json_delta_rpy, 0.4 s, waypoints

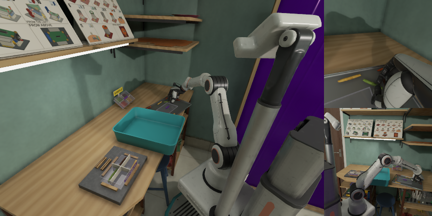R 791 -225 4, 15 35 -93, 93 -37 1, 0, tips 24 53 154, 26 78 156, 9 62 97, -14 57 86, -30 57 77. Base. Camera -177 585 652, 69 -52 -49, -58 -81 4

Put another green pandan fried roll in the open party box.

{"arm": {"position": {"x": -2.6, "y": 2.2, "z": 6.8}, "rotation": {"roll": 0.3, "pitch": 0.2, "yaw": -0.3}, "thumb": {"thumb_x": 0.8, "thumb_y": 5.9, "thumb_z": -3.1}, "index": {"index_x": 0.6, "index_y": -4.5, "index_z": -2.3}, "middle": {"middle_x": 0.1, "middle_y": 1.1, "middle_z": -6.8}, "ring": {"ring_x": -1.0, "ring_y": 1.4, "ring_z": -5.2}, "little": {"little_x": -0.5, "little_y": 1.8, "little_z": -5.1}}, "base": {"forward": 0.2, "left": -0.3, "turn_left": 0.0}}
